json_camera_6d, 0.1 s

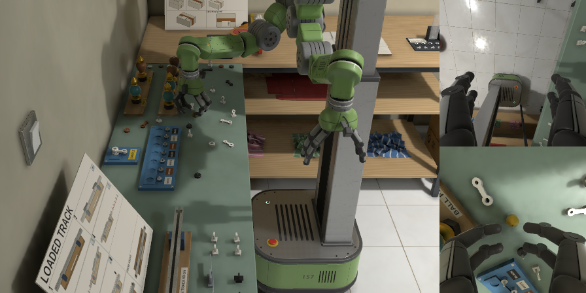R -100 -124 1970, 2 83 55, 88 25 -41, 32, tips 18 -24 131, 18 24 131, -18 24 130, -18 -24 130. L 300 23 1413, 0 83 56, -100 4 -5, 126, tips 18 74 147, 18 -74 147, -18 -74 147, -18 74 147. Base. Camera 1016, -1 -83 -56
{"right": {"position": [-0.100, -0.124, 1.970], "rotation": [0.481, -0.493, 0.724, 0.876, 0.253, -0.410], "gripper": 0.032, "thumb": [0.018, -0.024, 0.131], "index": [0.018, 0.024, 0.131], "middle": [-0.018, 0.024, 0.130], "ring": [-0.018, -0.024, 0.130]}, "left": {"position": [0.300, 0.023, 1.413], "rotation": [0.065, 0.555, -0.829, -0.998, 0.039, -0.052], "gripper": 0.126, "thumb": [0.018, 0.074, 0.147], "index": [0.018, -0.074, 0.147], "middle": [-0.018, -0.074, 0.147], "ring": [-0.018, 0.074, 0.147]}, "base": [0.000, 0.000, 0.000]}

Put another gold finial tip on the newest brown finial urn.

{"right": {"position": [-0.100, -0.110, 1.980], "rotation": [0.482, -0.490, 0.727, 0.876, 0.256, -0.409], "gripper": 0.032, "thumb": [0.018, -0.023, 0.130], "index": [0.018, 0.024, 0.130], "middle": [-0.018, 0.024, 0.130], "ring": [-0.018, -0.024, 0.130]}, "left": {"position": [0.300, 0.023, 1.414], "rotation": [0.065, 0.555, -0.829, -0.998, 0.040, -0.052], "gripper": 0.126, "thumb": [0.018, 0.074, 0.147], "index": [0.018, -0.074, 0.147], "middle": [-0.018, -0.074, 0.147], "ring": [-0.018, 0.074, 0.147]}, "base": [0.000, 0.000, 0.000]}
